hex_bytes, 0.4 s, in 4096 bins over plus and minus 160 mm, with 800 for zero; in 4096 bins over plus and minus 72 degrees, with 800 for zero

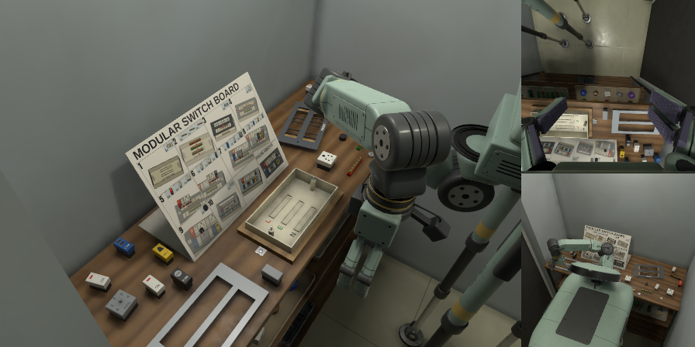R 180 522 351, 0 100 0, -53 0 -85, 120. Base. Camera 1566, 1 69 73, 100 -1 0

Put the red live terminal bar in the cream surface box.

8008008008008008000019649B97A8
